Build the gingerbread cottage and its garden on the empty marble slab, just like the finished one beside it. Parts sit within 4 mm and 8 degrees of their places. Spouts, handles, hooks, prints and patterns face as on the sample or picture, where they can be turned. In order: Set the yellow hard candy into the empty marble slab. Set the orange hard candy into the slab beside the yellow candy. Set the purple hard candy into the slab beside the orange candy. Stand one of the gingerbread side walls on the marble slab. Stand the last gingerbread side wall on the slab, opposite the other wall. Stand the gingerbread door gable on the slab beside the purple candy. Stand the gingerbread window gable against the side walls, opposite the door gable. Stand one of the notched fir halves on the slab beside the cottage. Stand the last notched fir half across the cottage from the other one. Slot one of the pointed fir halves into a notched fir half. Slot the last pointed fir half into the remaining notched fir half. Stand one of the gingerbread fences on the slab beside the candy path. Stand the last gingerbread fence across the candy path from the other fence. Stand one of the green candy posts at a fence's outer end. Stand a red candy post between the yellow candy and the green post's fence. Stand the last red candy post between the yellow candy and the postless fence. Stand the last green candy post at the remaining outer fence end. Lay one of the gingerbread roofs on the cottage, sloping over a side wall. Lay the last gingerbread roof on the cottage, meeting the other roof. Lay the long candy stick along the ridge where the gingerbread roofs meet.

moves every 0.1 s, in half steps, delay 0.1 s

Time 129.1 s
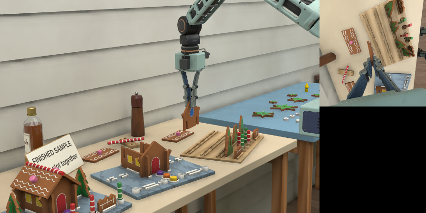C513 R524593693500600501583501444007e565481627

R428486419497514501500e474500445
R430486419499514502500e474502445
R429488417500512500500e477504448
R430486419500512500500
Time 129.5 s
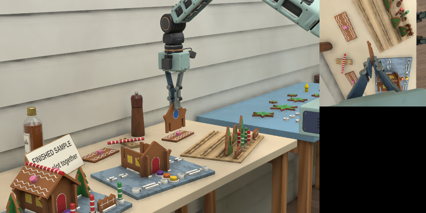C513 R508590675500600501577501436007e559481615

R428486419498514499500
R430488419498514499500
R429488417500512500500
R431486418499512502500
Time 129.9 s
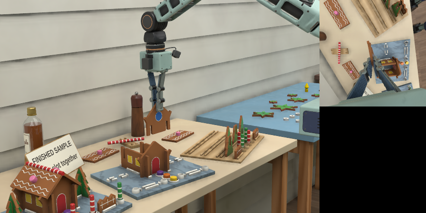C513 R493587658501600500570500429007e554483605

R434488421499512502500
R444500435500512500500
R457512451500508500500
R476518474499504502500
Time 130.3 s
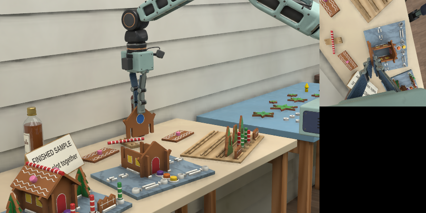C513 R479585641501600501563500423007e550488597

R493516491
R498510499
R500506500
hold
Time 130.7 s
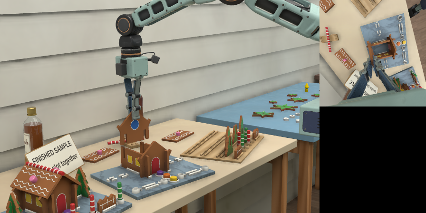C513 R475588637500600501562500421007e548491596

hold
R500500500
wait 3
R499506502
R499514502
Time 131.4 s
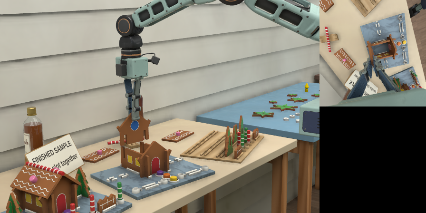C513 R475589637500600501562501421007e548491596

R497518501
R500516500
R500518500
R500526500
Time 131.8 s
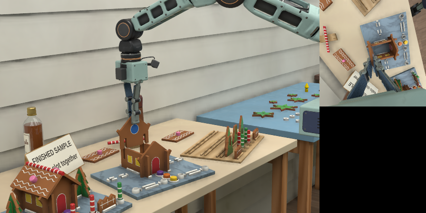C513 R475592638500600500562500421007e547493597

R499534502
R500540500
R500542500
R500542500
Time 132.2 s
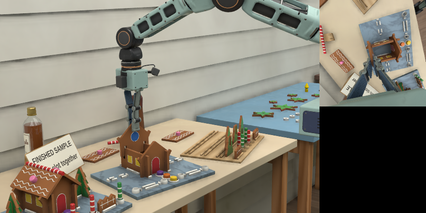C513 R475599638500600501562500421007e546496597

R500536500
R500526500
R500518500
R500512500
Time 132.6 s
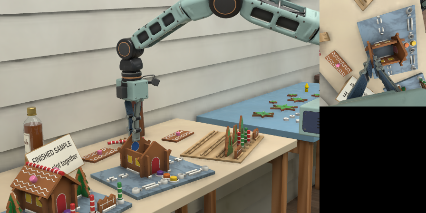C513 R475607638500600501562500422007e544500598

R500506500
hold
hold
R500502500500500500511
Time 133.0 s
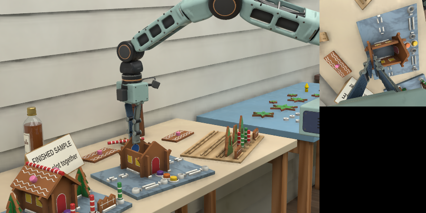C513 R475608638500600501562501422007e544501598

hold
hold
hold
hold
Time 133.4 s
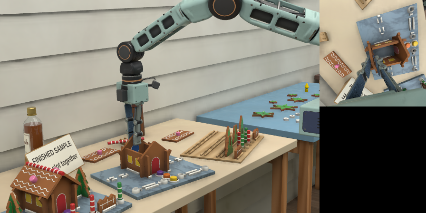C513 R475609638500600501562501422018e544501598

hold
R500480500500500500504
R504460500
R523438507499498502500
R546430514500494500500
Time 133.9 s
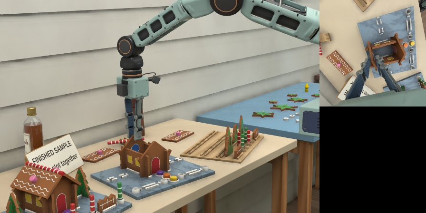C513 R476603638500600501562501422022e545498597

R573448522500490500500
R595478526500486500500
R605496532501484498500
R605500532501484498500
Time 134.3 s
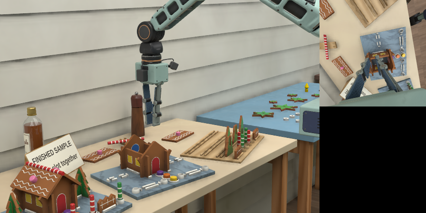C513 R493594643498600501568502427022e554482597

R606500530499484497500e541454511
R606500530499484497500
R605502532501484498500
R605502534501486498500
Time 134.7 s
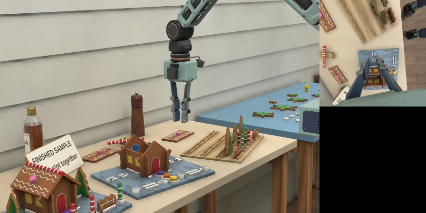C513 R517594650499600501577501436022e564470600

R607500533499486497500
R606500530499484497500
R605504532501484498500
R600510530501486498500
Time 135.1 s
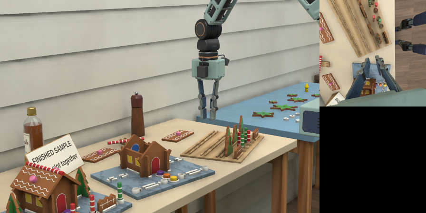C513 R540595657499600500584501445022e575463605

R579526524501490498500
R550540515501492498500
R525540508
R509528504
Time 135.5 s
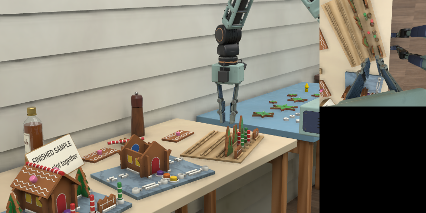C513 R555601661500600501588501452022e580461612

R502512501
R498504499
hold
hold
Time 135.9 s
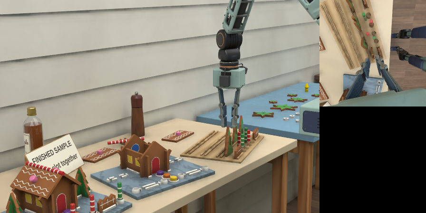C513 R556604661500600501588500452022e579463614

hold
R500514500
R500528500
R501542498500498500500
R500548500
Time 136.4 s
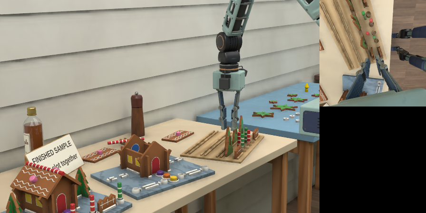C513 R556607661500600501588500452022e577464616

R501548498
R500540500499500502500
R500526500
R500514500
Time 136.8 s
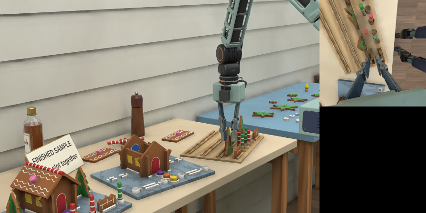C513 R556616661500600501588500453022e573470621

R500506500500500500500
hold
hold
hold
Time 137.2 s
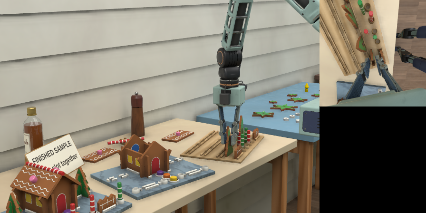C513 R556619661500600501588500453022e572471623

R500500500500500500486
hold
hold
hold
hold
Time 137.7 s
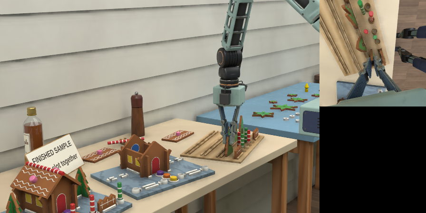C513 R556619661500600501588500453007e572471623

hold
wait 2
R500480500
R500458500500498500500
R499436497500490500500
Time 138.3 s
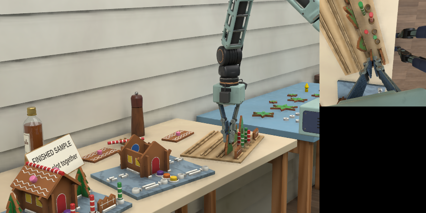C513 R556616661500600500588500453007e573470622

R497420497500482500500
R493412497501472498500
R488416493501466498500
R482422491500462500500
